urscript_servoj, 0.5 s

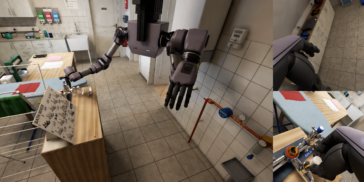R joints 17 28 71 -12 -97 99, 428 -602 144, -1 -4 -100, -35 -94 4, 16, tips 15 31 124, 22 62 126, 5 62 125, -12 42 56, -28 40 51. L joints 57 26 95 27 -115 3, 593 425 530, 0 0 -100, -100 0 0, 96, tips 15 12 123, 26 -105 124, 5 -106 125, -16 -106 122, -40 -102 103. Torso joints 765. Base. Camera 1024 500 831, -72 -41 -57, -51 86 3
servoj([0.2912, 0.4859, 1.2389, -0.2109, -1.6913, 1.7326]) # right
rq_move(213) # right
set_thumb([0.015, 0.031, 0.124]) # right
set_index([0.022, 0.062, 0.126]) # right
set_middle([0.005, 0.062, 0.125]) # right
set_ring([-0.012, 0.042, 0.056]) # right
set_little([-0.028, 0.040, 0.051]) # right
servoj([0.9939, 0.4612, 1.6607, 0.4776, -1.9991, 0.0439]) # left
rq_move(0) # left
set_thumb([0.015, 0.012, 0.123]) # left
set_index([0.026, -0.105, 0.124]) # left
set_middle([0.005, -0.106, 0.125]) # left
set_ring([-0.016, -0.106, 0.122]) # left
set_little([-0.040, -0.102, 0.103]) # left
set_torso([0.765])
set_base([0.000, 0.000, 0.0000])

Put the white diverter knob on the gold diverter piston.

servoj([0.2912, 0.4773, 1.2078, -0.2193, -1.6613, 1.7422]) # right
rq_move(251) # right
set_thumb([0.016, 0.041, 0.122]) # right
set_index([0.021, 0.055, 0.124]) # right
set_middle([0.005, 0.057, 0.123]) # right
set_little([-0.027, 0.040, 0.051]) # right
